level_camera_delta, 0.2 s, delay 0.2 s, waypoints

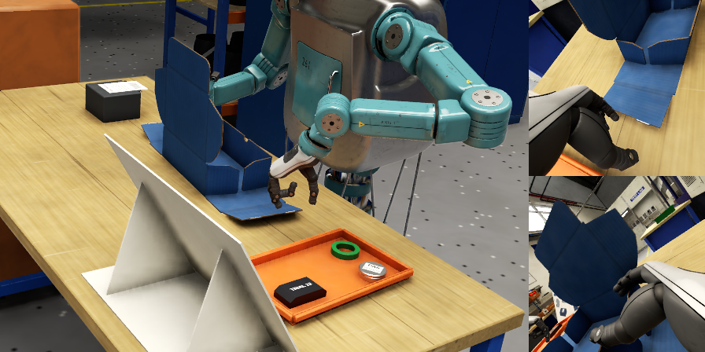R -104 683 1856, 47 8 -88, -87 -9 -48, 68, tips 20 6 125, 21 89 125, 8 89 125. L 128 698 1490, 27 95 15, 96 -25 -9, 36, tips 15 -12 124, 15 -82 125, 6 -43 74. Base. Camera 765, 4 40 92, 100 -9 0

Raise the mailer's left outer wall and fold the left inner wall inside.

R499507501502500499499t495499500i500500500m496499499 L496532501500500500501t500501500i500500500m500500500 B500500500
